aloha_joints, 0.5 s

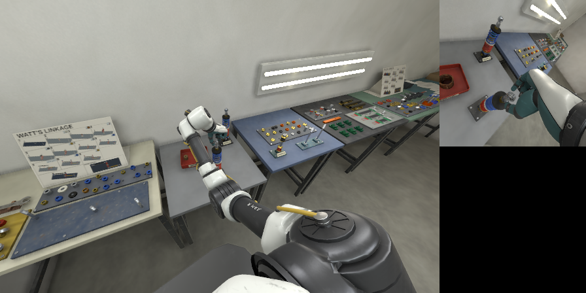R joints 40 1 77 -35 -102 60, 559 -336 305, 0 1 -100, 29 -96 -1, 18, tips 15 25 124, 15 72 124, 6 43 68, -9 41 60, -21 39 55. Torso joints 437. Base. Head -32 43. Camera 64 -47 806, 62 -39 -68, -53 -85 0
[0.706, 0.019, 1.346, -0.610, -1.789, 1.053, 0.19, 0.015, 0.025, 0.124, 0.015, 0.072, 0.124, 0.006, 0.043, 0.068, -0.009, 0.041, 0.060, -0.021, 0.039, 0.055, 0.437, 0.000, 0.000, 0.000, -0.560, 0.749]

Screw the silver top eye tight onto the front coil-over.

[0.539, 0.267, 1.701, 0.138, -1.609, 0.202, 0.18, 0.015, 0.024, 0.124, 0.015, 0.070, 0.125, 0.006, 0.043, 0.073, -0.010, 0.040, 0.066, -0.021, 0.039, 0.059, 0.437, 0.000, 0.000, 0.000, -0.558, 0.749]
